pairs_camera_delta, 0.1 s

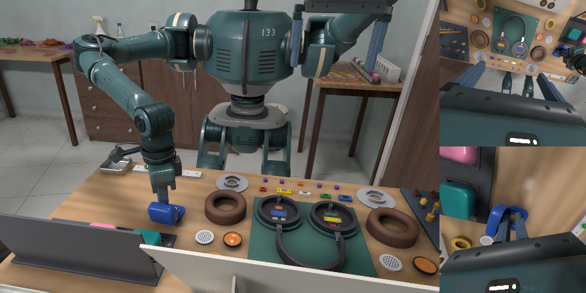R -129 131 670, -1 88 47, -32 -45 84, 12. L 186 -143 488, -1 88 47, -99 -9 15, 110. Base. Camera 1268, 1 -88 -47

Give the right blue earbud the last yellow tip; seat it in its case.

R: position x=+0 y=+5 z=+3 rotation rx=-0.1 ry=+0.0 rz=+0.0 grip=-6 | L: position x=+0 y=+0 z=+0
